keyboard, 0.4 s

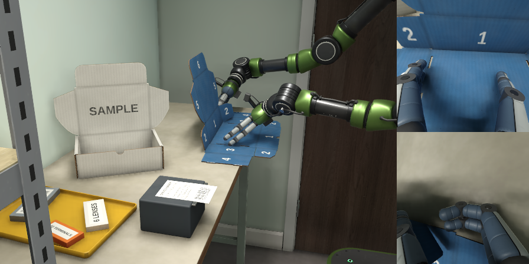R 60 472 1542, -54 81 -23, 5 31 95, 66, tips 0 -104 126, 12 -21 107, -12 -20 109. L 119 460 1286, -75 64 18, 26 4 96, 126, tips 0 74 146, 12 -74 147, -12 -78 145. Base. Camera 1279, 0 33 94, 100 0 0

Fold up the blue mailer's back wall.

R> d14 r8 s31 i4 q7 l7 z6 thumb 0 1 1 L> d4 r1 s1 i3 e1 j14 x8 thumb 0 0 -1 middle 0 4 2
